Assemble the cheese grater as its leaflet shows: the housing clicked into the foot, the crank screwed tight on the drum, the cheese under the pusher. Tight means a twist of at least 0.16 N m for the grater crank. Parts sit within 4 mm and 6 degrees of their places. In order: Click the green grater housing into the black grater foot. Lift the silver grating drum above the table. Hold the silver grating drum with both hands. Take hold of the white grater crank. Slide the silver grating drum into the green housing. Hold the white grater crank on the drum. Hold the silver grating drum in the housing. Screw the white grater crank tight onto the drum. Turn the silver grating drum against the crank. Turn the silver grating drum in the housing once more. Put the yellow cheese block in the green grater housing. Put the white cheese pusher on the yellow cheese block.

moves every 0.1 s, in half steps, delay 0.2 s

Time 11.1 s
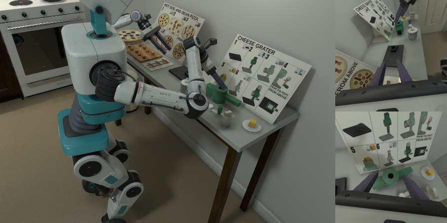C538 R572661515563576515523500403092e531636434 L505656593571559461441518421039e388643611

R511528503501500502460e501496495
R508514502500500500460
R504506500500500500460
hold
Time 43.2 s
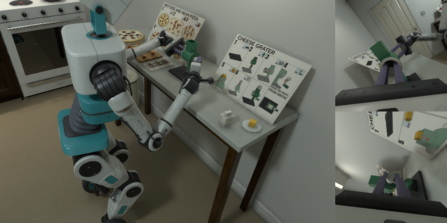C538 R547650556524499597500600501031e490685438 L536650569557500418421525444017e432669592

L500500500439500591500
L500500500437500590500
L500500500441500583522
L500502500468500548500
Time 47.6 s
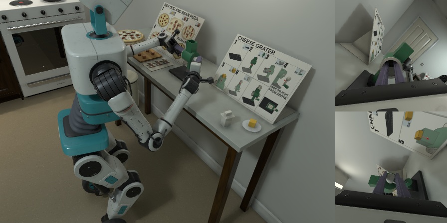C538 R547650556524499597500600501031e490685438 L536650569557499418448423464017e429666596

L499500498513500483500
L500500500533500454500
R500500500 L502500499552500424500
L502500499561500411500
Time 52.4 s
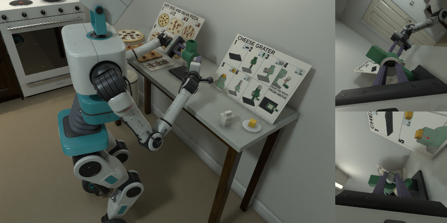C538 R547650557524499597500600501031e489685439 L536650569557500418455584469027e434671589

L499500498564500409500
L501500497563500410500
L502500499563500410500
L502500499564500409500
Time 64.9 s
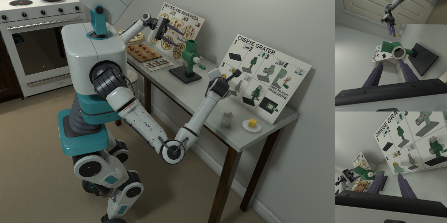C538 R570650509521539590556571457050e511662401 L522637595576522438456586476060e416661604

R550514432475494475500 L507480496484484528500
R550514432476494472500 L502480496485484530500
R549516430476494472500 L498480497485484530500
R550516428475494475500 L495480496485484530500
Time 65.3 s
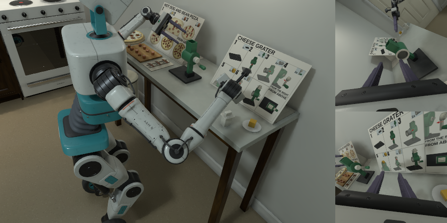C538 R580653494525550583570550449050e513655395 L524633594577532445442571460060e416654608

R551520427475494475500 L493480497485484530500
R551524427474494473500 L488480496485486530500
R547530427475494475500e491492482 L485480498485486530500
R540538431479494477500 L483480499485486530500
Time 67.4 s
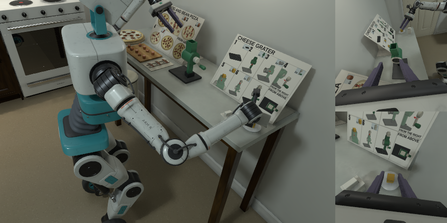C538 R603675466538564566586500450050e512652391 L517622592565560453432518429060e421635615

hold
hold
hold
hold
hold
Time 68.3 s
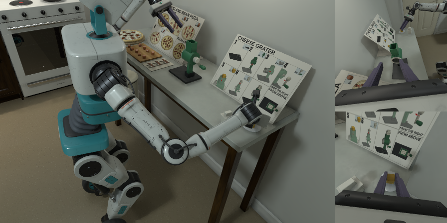C538 R603676467538564566586501450027e512653391 L517622592565560453432518429060e421636615

R487456522499492498500
R475458543500484496500
R462454565500476496500
R454448577500472496500
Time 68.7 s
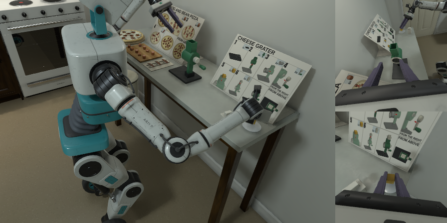C538 R602669470536564568588499453027e514650393 L517622592565560453432518429060e421636615

R448446583499470494500
R447446582499470494500e528490546
R446446580500470496500
R445446578501472497500
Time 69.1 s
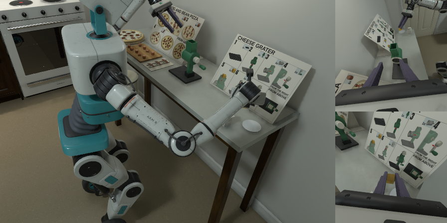C538 R591657486524564573596495472027e520648401 L517622592565560453432518429060e421635615

R442446578500474500500
R442444578499476503500
R441444576500478504500
R440444574501480506500
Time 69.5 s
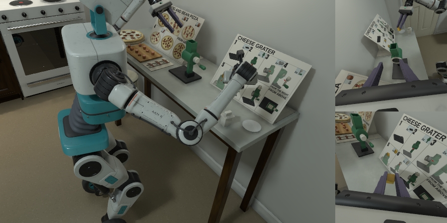C538 R578644505508564577600494495027e526643412 L517622592565560453432518429060e421635615

R440444571501482506500
R440442571500484507500
R441444573500484507500e514464573
R441448576500482507500
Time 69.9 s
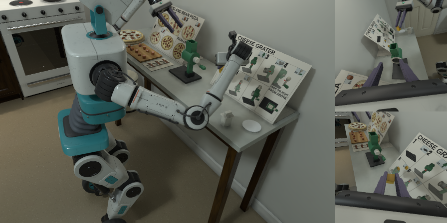C538 R566633519496564577600498507027e530636425 L517622592565560453432518429060e421635615

R442452578500480507500
R442458582500478504500
R443466586501476502500
R446476589503476501500
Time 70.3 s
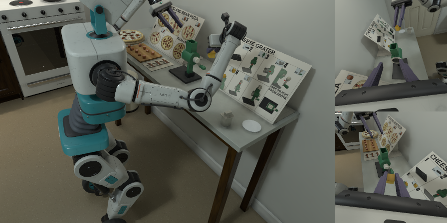C538 R553622536481564575598504522027e532626442 L517622592565560453432518429060e421635614

R452488590503474498500
R456498590502470496500
R463502581501472495500
R469504568501478495500
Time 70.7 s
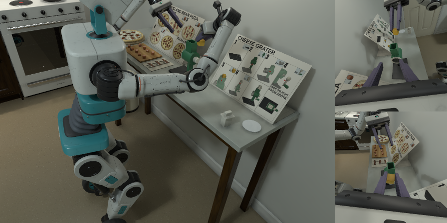C538 R541618558464563569590503544027e527616461 L517622592565560453432518429060e421635615

R477504551502484496500
R485504537502488496500
R492502521
R497500507501498497500
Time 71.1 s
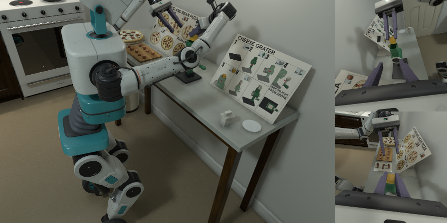C538 R535619569456563564583501556027e518604475 L517622592565560453432518429060e421635614

hold
R502500499
hold
hold
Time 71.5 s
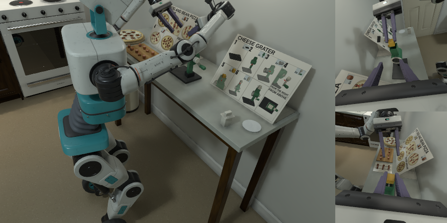C538 R534619571456564563582499557027e517603476 L517622592565560453432518429060e421635614

R500500500498500501500
R500504500
R499508498
R501512497
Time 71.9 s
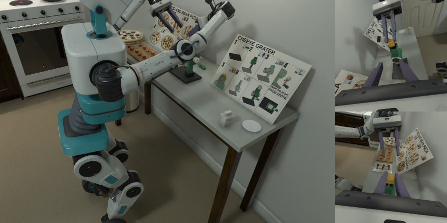C538 R535619571456564563582500558027e516602477 L517622592565560453432518429060e421635614

R502512499
R500512500
R500512500
R500512500
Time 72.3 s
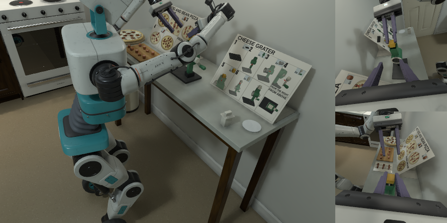C538 R534622571456564563582500557027e518606475 L517622592565560453432518429060e421635614

R500512500
R500510500
R500510500
R500508500
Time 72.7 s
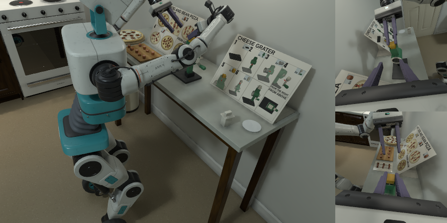C538 R534624571456564563582500557027e519608475 L517622592565560453432518429060e421635614

hold
R500502500
hold
hold
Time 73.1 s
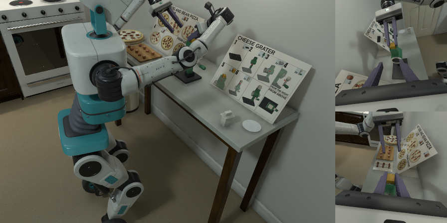C538 R534626571456564563582500557027e519609474 L517622592565560453432518429060e421635614

R500500500498500501519
hold
R498498501500500500500
hold
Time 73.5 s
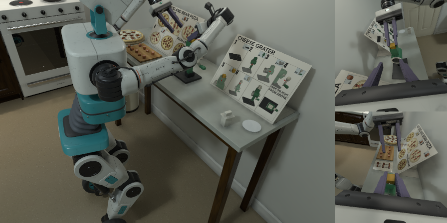C538 R535626571456564562582501557027e519609475 L517622592565560453432518429060e421635614

hold
hold
R504494495
R510484485500502500500
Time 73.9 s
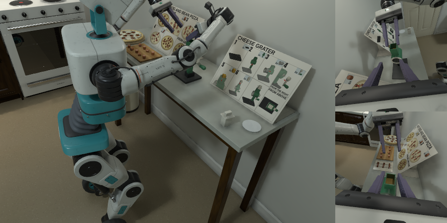C538 R534626571456564563582501557046e519609475 L517622592565560453432518429060e421635614

R515484475502506499493
R519498465503514501500
R521512457504520502500e535580434
R525520445507526503500
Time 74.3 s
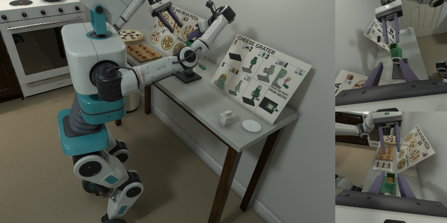C538 R537623567458564565584500554046e523613468 L517622592565559453432518429060e421635614

R528526434507532503500
R529528428507534503500
R531528427507532503500
R536530429507532500500
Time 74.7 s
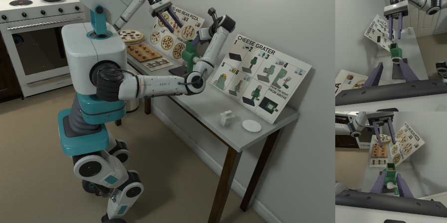C538 R543628554473560575594499534039e529633448 L517622592565559453432518429060e421635614

R541534428507532500500
R545534428509532499500e481558415
R551536427509532499500e473556418
R553538426511534498500e469550418
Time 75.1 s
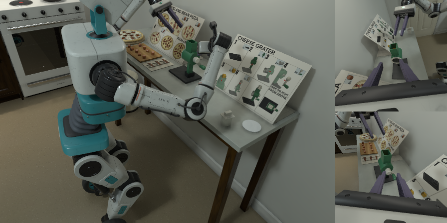C538 R551635538493556583600498509039e527646428 L517622592565559453432518429060e421636615

R553538426510534497500e464542419
R547534427506534499500e462534427
R541530428504534500500
R532528429503534501500
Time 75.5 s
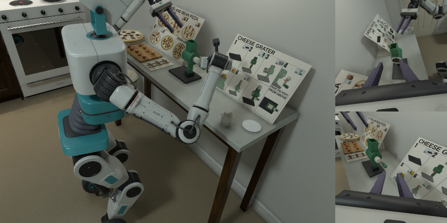C538 R563643522517549585598497483039e520656411 L517622592565560453432518429060e421636615

R525526429501536502500
R517522429500536500500
R513520429498536501500
R510520428498534504500
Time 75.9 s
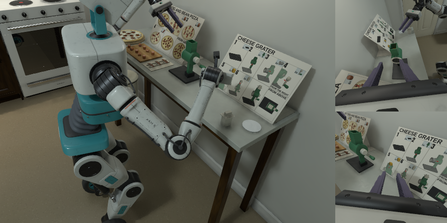C538 R569649506539548579590498457039e511659397 L517622592565559453432518429060e421636615

R506518429499534505500
R501518429498536504500
R498518428498536504500
R496518425496536505500
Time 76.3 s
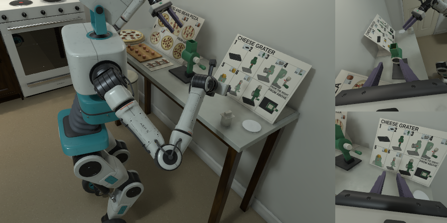C538 R571653490557549566576499435039e504660388 L517622592565559453432518429060e421636615

R496516425496534505500
R495514430498532504500
R495514438498530504500
R496512451498524504500
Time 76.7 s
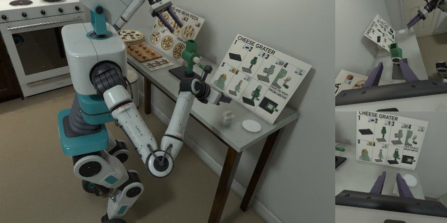C538 R570656473571552546554500416039e497660382 L517622592565559453432518429060e421636615

R498508466499516503500
R499504482498508501500
hold
hold
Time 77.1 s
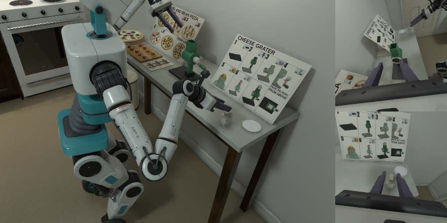C538 R569658465576554537543500410039e494661380 L517622592565559453432518429060e421636615

R501502502
R507512503500496500500
R513522506501494502500
R518528510
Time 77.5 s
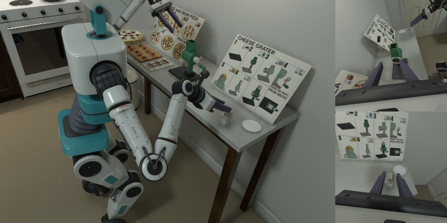C538 R569659465576554536543500410039e494661380 L517622592565560453432518429060e421635615

R520530514500498500500
R520526509 L500500500
R516522507500500500461
R509512504
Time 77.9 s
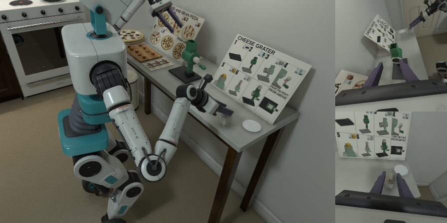C538 R573665467574555539546500411039e493663381 L517622592565560453432518429060e421635615

R504506502
hold
hold
hold
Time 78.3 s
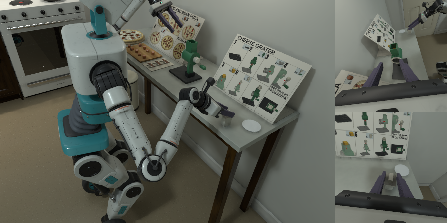C538 R575667468574555538546500411024e493664382 L517622592565560453432518429060e421635615

hold
hold
hold
R500482500
R499464503500498500500
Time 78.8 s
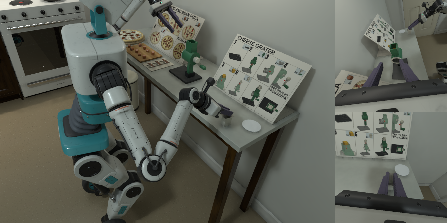C538 R575667468574555538546500411015e493664382 L517622592565560453432518429060e421635615

R494456520500490500500
R488454542500482500500
R482450563500474500500
R477444577500468500500
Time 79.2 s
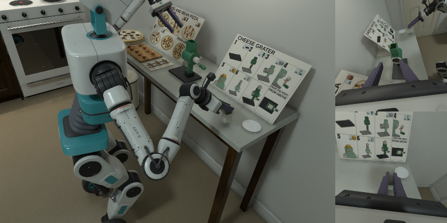C538 R574658472572555543552500414015e499661384 L517622592565560453432518429060e421635615

R476440583500464500500
R474442581500462500500
R474442581502462499500
R473440579502464499500
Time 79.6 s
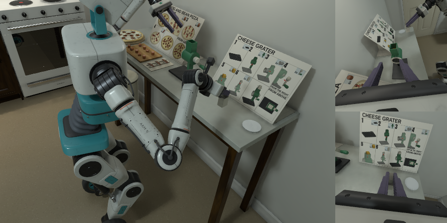C538 R568646489558555560572500430015e511656394 L517622592565560453432518429060e421635615

R473440579500464500500
R473440579500464500500e545472571
R472440578502464499500
R472440578500464500500
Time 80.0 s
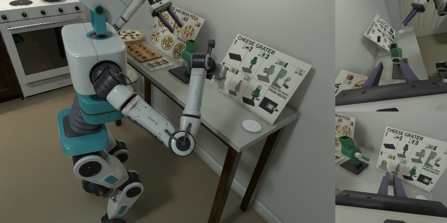C538 R563635505542555572586500449015e521650408 L517622592565560453432518429060e421635615

R476438576500466500500
R475436574499466498500
R472440573499466498500
R472444573499464498500
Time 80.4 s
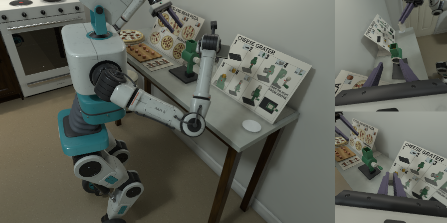C538 R557620524519556581597499478015e529640424 L517622592565560453432518429060e421635615

R472454573502464499500
R471462572502466499500e502460576
R468472571502466499500
R467480569500466500500
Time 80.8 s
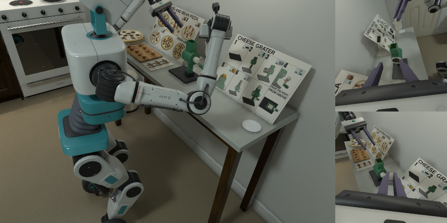C538 R551610538499556583600499502015e532629440 L517622592565560453432518429060e421636615

R467492569501466502500
R467500569503466501500
R466506567503468501500
R469508564503468501500
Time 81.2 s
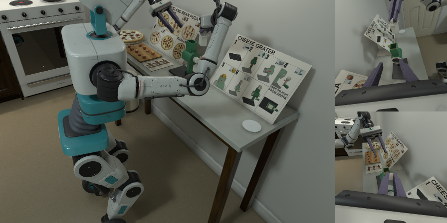C538 R544607553477556579596500529015e529620456 L517622592565560453432518429060e421636615

R472508554503472501500
R477506547500476500500
R482504536500482500500
R485504525500488500500
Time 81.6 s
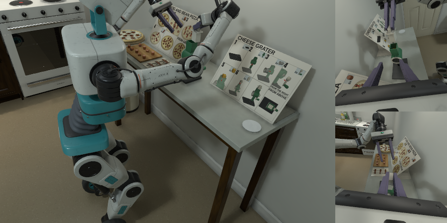C538 R537609567456554572585500552015e522608470 L517622592565560453432518429060e421636615

R494504513
R500502504
hold
R502500499500500500500
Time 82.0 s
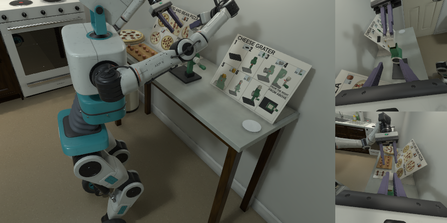C538 R534609571452554569582500557015e517601475 L517622592565560453432518429060e421636615

hold
hold
hold
R498504501
R498510501
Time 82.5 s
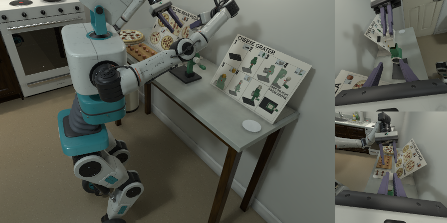C538 R535609571452554569582500557015e517601475 L517622592565560453432518429060e421636615

R500512500
R502512499
R500512500
R500512500
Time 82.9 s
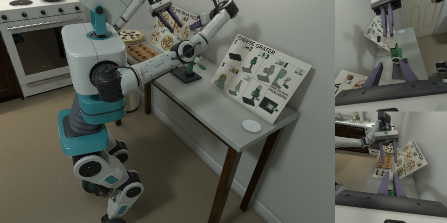C538 R534611571452554569582500557015e518604475 L517622592565560453432518429060e421636615

R500510500
R500510500
R500512500
R500512500
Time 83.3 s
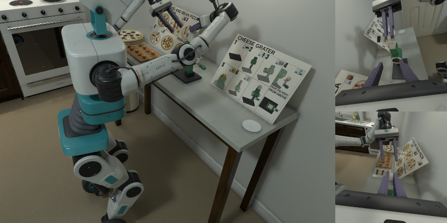C538 R535614571452554569582500557015e519607474 L517622592565560453432518429060e421636615

R500512500
R500510500
R500512500
R500512500
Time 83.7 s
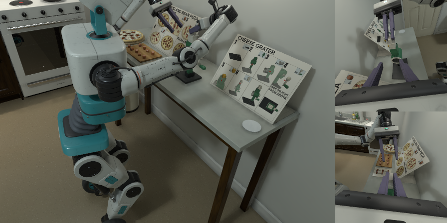C538 R534616571452554569582500557015e520610473 L517622592565560453432518429060e421636615

R500510500
R500510500
R500510500
hold
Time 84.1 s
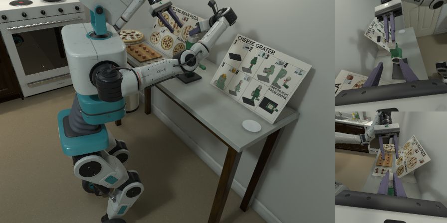C538 R534619571452554569582500557015e521612473 L517622592565560453432518429060e421636615

hold
R501500502500500500500
hold
hold
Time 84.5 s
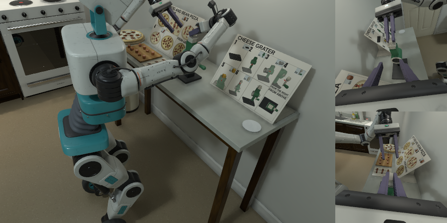C538 R535619571452554569582500557015e521612473 L517622592565560453432518429060e421636615

hold
R500502500500500500520
hold
hold
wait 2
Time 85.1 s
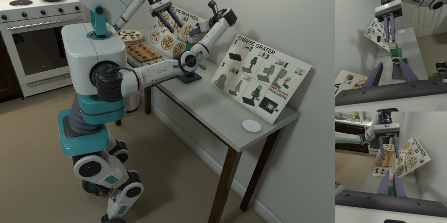C538 R534619571452554569582500557030e521612473 L517622592565560453432518429060e421636615

R500498500
hold
R505492492
R514480480
R518468464
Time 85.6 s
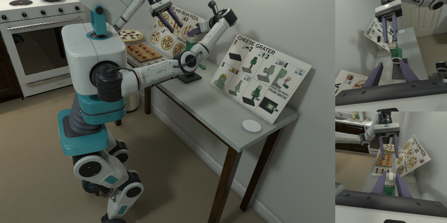C538 R535619571452554569582500557035e521612472 L517622592565560453432518429060e421636615

R513458452500498500500
R499456449503500501500
R476458449
R467472454
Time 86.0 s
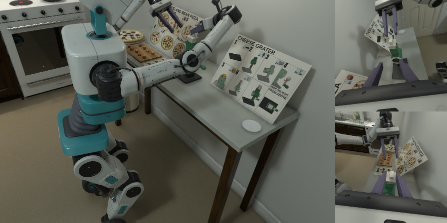C538 R537611562452554569582499557035e524611466 L517622592565559453432518429060e422636615

R469482465498498501500
R479492477
R492498491498498501500
R499500498
